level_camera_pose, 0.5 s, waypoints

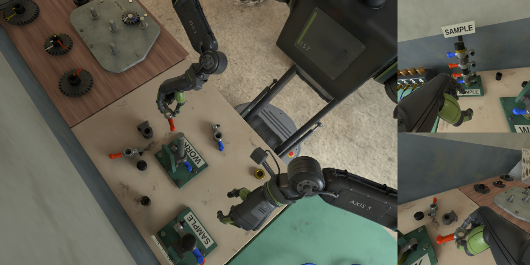R -59 731 366, -14 87 -48, -96 0 29, 13, tips 15 26 124, 15 66 126, 7 43 68, -9 40 61, -21 39 55. L 108 659 66, -36 91 22, 52 0 85, 24, tips 15 -20 124, 15 -74 125, 6 -43 74, -10 -40 66, -21 -39 60. Camera 796, 5 93 37, 100 -6 0
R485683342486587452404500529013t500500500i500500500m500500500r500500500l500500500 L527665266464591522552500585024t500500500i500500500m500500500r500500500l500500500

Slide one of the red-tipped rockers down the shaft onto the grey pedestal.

R498656329498587450400501505000t501514496i502486496m500501495r500501497l500501497 L527665266464591522552500586024m500500499r500499499
